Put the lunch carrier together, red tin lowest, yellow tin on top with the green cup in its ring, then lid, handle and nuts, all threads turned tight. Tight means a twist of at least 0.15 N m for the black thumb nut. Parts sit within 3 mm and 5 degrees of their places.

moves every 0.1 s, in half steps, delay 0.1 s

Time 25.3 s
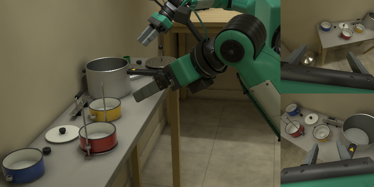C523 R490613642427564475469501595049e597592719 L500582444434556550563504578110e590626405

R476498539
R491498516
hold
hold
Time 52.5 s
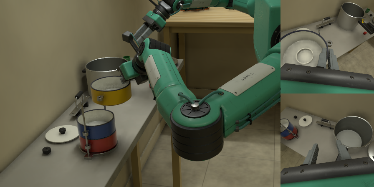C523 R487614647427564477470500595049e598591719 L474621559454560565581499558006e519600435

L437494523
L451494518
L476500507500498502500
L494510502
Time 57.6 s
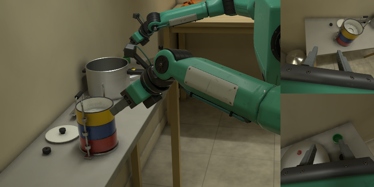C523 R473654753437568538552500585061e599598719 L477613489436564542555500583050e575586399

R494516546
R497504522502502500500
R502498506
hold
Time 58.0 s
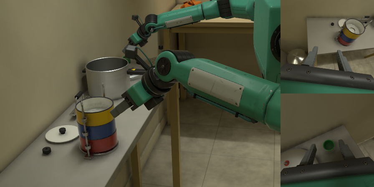C523 R471658762439568540555500583061e594600718 L478613487436564542554500584050e578585398

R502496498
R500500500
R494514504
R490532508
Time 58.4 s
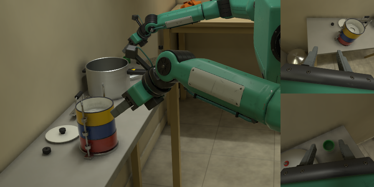C523 R471659762439568540555500583061e593601717 L478613487436564542554500584050e578585398

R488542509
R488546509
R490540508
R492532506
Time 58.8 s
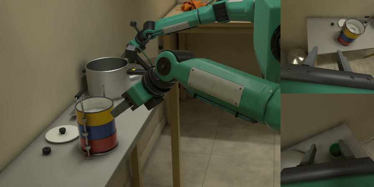C523 R468667764439568540555500583061e589604716 L478613487436564542554500584050e578585398

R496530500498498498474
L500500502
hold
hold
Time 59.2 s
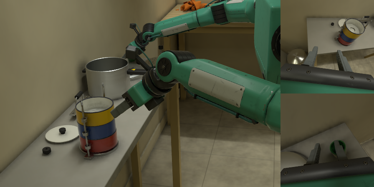C523 R468669766439568541555499583035e587606715 L478613487436564542554500584050e578585398

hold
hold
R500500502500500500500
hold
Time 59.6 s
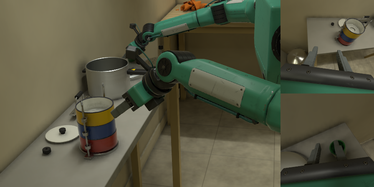C523 R468669765440568541555498583035e586606715 L478613487436564542554500584050e578585398

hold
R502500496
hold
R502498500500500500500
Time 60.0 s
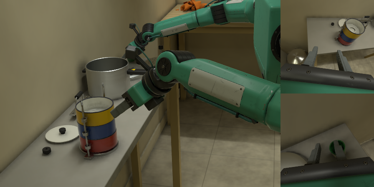C523 R468669766440568541555498583035e586606715 L478613487436564542554500584050e578585398

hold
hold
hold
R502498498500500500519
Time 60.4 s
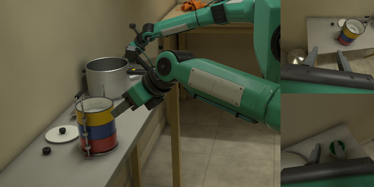C523 R468669766440568542555498583035e586606715 L478613487436564542554500584050e578585398

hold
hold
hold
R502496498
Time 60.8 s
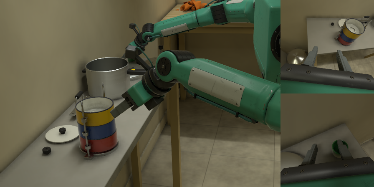C523 R468669766440568542555498583054e586606715 L478613487436564542554500584050e578585398

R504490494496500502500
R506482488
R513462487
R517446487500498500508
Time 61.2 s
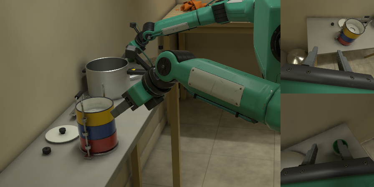C523 R469666764439568540555500583054e589604716 L478613487436564542554500584050e578585398

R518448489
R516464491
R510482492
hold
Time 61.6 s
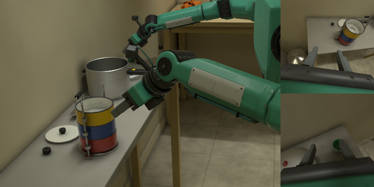C523 R472658762439568540555500584062e594601718 L478613487436564542554500584050e578585398

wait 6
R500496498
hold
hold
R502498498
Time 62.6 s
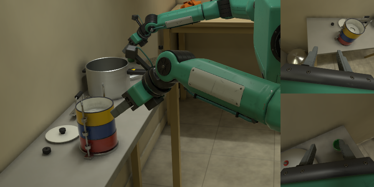C523 R471658762439569540555500584062e594601717 L478613487436564542554500584050e578585398

hold
R504498500
R512500510498502498500
R519504525494502494500
R519516535492500492500
R512532539494500492500
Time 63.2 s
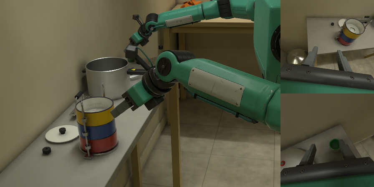C523 R474659766441571539555500583062e594601718 L478613487436564542554500584050e578585398

R503542528496500494500
R495542516
R492536508
R494528506
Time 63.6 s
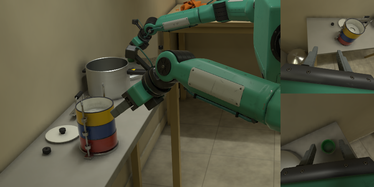C523 R473669771444574536555501583062e588605715 L478613487436564542554500584050e578585398

R496514502
R500504500
hold
R502498498500500500473
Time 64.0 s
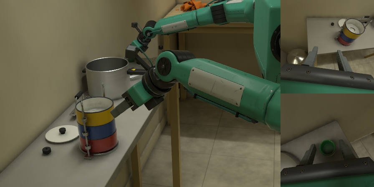C523 R473671772444574537555501583062e586606715 L478613487436564542554500584050e578585398

hold
hold
R502496498
hold
R502496498500500500495
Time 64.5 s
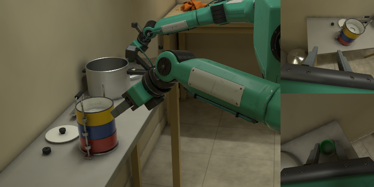C523 R473671772444574537555501583039e586606715 L478613487436564542554500584050e578585398

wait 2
R500476498
R498450494
R493424482500498500500
R483410467500494500500
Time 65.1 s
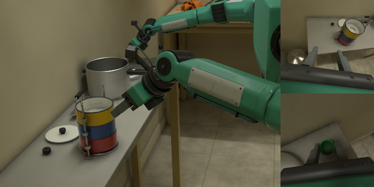C523 R472665771444574536555501583039e588603716 L478613487436564542554500584050e578585398

R476402457500492500500
R472404451500492500500
R472402449500492500500
R470402447500490500500e486472499
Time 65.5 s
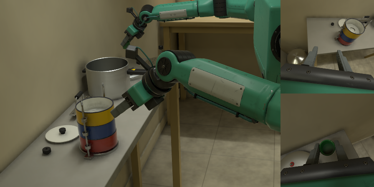C523 R468648763443574534551500586039e588599716 L478613487436564542554500584050e578585398

R472404449500490500500
R472404447500492500500
R470408441500492500500
R471414435500490502500
